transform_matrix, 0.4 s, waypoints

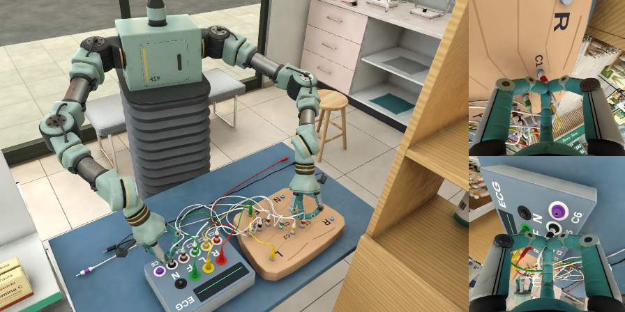R 686 -147 98, 28 38 -88, -96 15 -24, 2, tips 0 -9 132, 6 4 129, -9 7 133. L 679 286 82, 45 -13 -88, 66 71 23, 2, tips 0 9 132, 6 -4 129, -9 -7 132. Base. Camera 1313 -240 929, -73 32 -61, 37 93 4
right matrix: -0.040 -0.960 0.276 0.686 -0.914 0.147 0.378 -0.147 -0.404 -0.237 -0.884 0.098; gripper: 0.002; thumb: 0.000 -0.009 0.132; index: 0.006 0.004 0.129; middle: -0.009 0.007 0.133
left matrix: -0.600 0.661 0.450 0.679 0.687 0.714 -0.131 0.286 -0.408 0.231 -0.883 0.082; gripper: 0.002; thumb: 0.000 0.009 0.132; index: 0.006 -0.004 0.129; middle: -0.009 -0.007 0.132
base: 0.000 0.000 0.000

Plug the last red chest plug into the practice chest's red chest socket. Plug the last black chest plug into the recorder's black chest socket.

right matrix: -0.040 -0.960 0.276 0.681 -0.914 0.147 0.378 -0.155 -0.404 -0.237 -0.884 0.111; gripper: 0.021; thumb: 0.000 -0.018 0.132; index: 0.016 0.009 0.133; middle: -0.016 0.009 0.132
left matrix: -0.600 0.661 0.451 0.671 0.688 0.714 -0.130 0.289 -0.408 0.232 -0.883 0.094; gripper: 0.021; thumb: 0.000 0.018 0.133; index: 0.015 -0.009 0.133; middle: -0.016 -0.009 0.133
